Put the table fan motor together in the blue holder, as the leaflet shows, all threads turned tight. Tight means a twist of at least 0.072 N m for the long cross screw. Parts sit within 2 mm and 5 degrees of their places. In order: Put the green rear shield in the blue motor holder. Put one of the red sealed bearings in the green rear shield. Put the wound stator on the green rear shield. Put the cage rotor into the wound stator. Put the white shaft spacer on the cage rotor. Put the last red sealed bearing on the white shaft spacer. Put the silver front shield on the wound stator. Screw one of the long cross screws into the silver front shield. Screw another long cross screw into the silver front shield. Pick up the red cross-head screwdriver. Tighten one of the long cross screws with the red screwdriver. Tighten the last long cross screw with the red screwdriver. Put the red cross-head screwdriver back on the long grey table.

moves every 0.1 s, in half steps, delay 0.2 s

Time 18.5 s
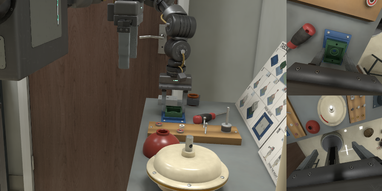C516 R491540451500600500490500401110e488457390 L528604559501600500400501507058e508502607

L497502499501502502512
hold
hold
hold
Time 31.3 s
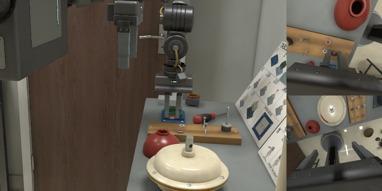C516 R491540450500600500490500401110e488457390 L519598518500600500400500507020e522499571

L494522499
L500516500
L500510500
L500506500
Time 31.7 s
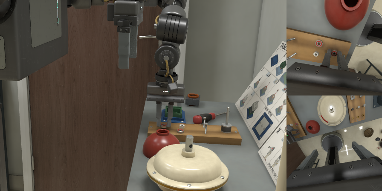C516 R491540450500600500490500401110e488457390 L517603518500600500400500507020e522504571

L500504500
L500504500500500500510
hold
hold
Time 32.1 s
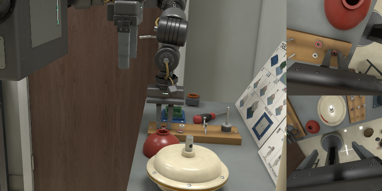C516 R491540450500600500490500401110e488457390 L517604518500600500400500507020e522505571

hold
hold
hold
L500484500500500500503
L506470498
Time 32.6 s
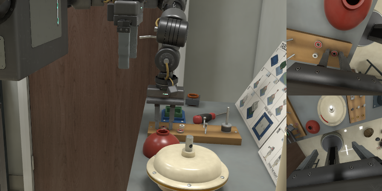C516 R491540450500600500490500401110e488457390 L517604518500600500400500507030e522505571

L528464488
L548472479e502474482
L552484476e503482476
L542494480e502494479
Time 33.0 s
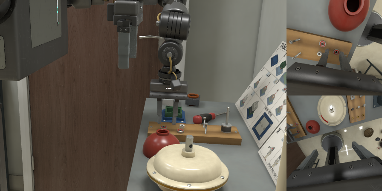C516 R491539451500600500490500401110e488457390 L522598516500600500400500507033e522500569

L527502486e503498486
L517504493
L509504496
L506506498
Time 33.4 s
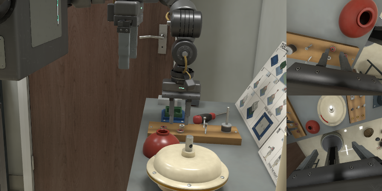C516 R491539450500600500490500401110e488457390 L529597513500600500400500507033e523499566

L503506498
hold
hold
hold
